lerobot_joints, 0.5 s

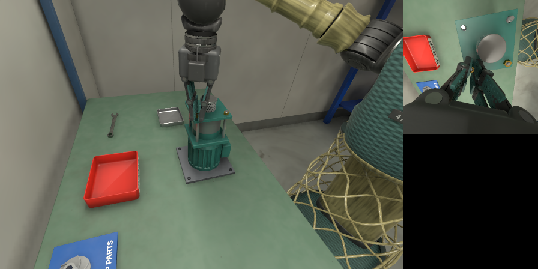R joints 122 49 63 111 -71 -82 0, 687 -225 986, 0 -1 -100, -82 57 0, 8. Torso joints 549. Camera 869 151 1234, -37 -70 -61, -90 43 5
{"j1.pos": 122.3, "j2.pos": 49.2, "j3.pos": 62.8, "j4.pos": 110.7, "j5.pos": -71.3, "j6.pos": -81.9, "j7.pos": -0.4, "grip.pos": 7, "t1.pos": 549.2}

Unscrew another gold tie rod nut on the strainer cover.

{"j1.pos": 118.0, "j2.pos": 50.4, "j3.pos": 68.3, "j4.pos": 110.9, "j5.pos": -73.7, "j6.pos": -84.8, "j7.pos": -59.8, "grip.pos": 0, "t1.pos": 550.3}
